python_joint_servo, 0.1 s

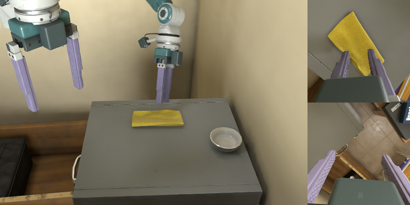R joints 80 20 -75 93 81 -102 71, 346 -61 263, 0 0 -100, 0 -100 0, 80. L joints 3 57 -27 91 79 -52 18, 306 268 58, 24 -40 -88, 18 -87 45, 30. Torso joints 604. Camera 779 -277 570, -55 59 -59, 73 68 0
right.servo_j([1.393, 0.352, -1.307, 1.628, 1.411, -1.779, 1.236])
right.gripper.move(0.080)
left.servo_j([0.047, 0.999, -0.469, 1.583, 1.378, -0.912, 0.309])
left.gripper.move(0.030)
torso.move(0.604)

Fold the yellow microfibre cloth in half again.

right.servo_j([1.393, 0.352, -1.307, 1.627, 1.412, -1.779, 1.235])
left.servo_j([0.264, 0.946, -0.577, 1.523, 1.280, -1.111, 0.177])
